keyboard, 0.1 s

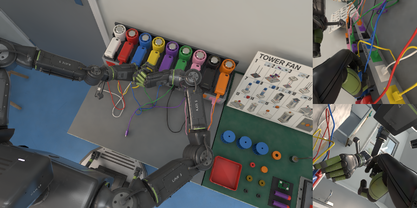R -72 732 395, -73 4 68, -68 0 -73, 10, tips 17 29 106, 18 65 108, 7 43 74, -10 40 66, -21 39 59. L -100 858 455, 23 67 71, -96 2 29, 0, tips 17 -37 106, 19 -52 108, 6 -45 63, -10 -43 56, -22 -42 51. Base. Camera 951, 1 95 32, 100 -1 0

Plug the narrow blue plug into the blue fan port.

L> thumb 0 2 0 index 0 -1 0
